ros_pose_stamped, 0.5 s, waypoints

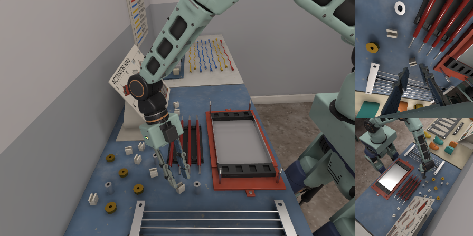R 503 43 65, -23 26 -94, -75 -66 0, 35. Base. Camera 451 459 564, 8 -82 -57, -100 -4 -8
pose: {position: {x: 0.5027, y: 0.0434, z: 0.0649}, orientation: {x: -0.897, y: 0.404, z: 0.163, w: 0.072}}
gripper: {position: 0.0346}
base: {forward: 0.0000, left: 0.0000, turn_left: 0.000}

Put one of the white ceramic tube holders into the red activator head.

pose: {position: {x: 0.5027, y: 0.0431, z: 0.0360}, orientation: {x: -0.897, y: 0.405, z: 0.162, w: 0.073}}
base: {forward: 0.0000, left: 0.0001, turn_left: 0.000}
